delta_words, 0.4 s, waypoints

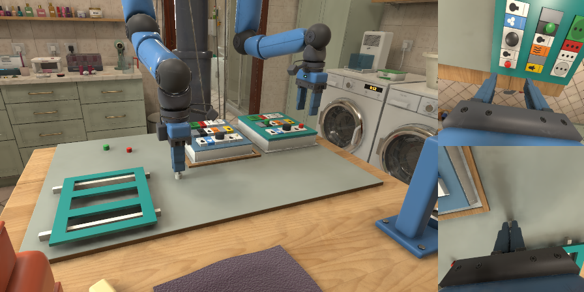R -96 337 619, 0 100 0, 35 0 -94, 7. L 297 262 888, 0 100 -1, -35 1 94, 58. Base. Camera 386, 1 41 91, 100 -2 0

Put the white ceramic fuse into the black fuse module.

R right 2 up 53 away 10 close 7 B500500500
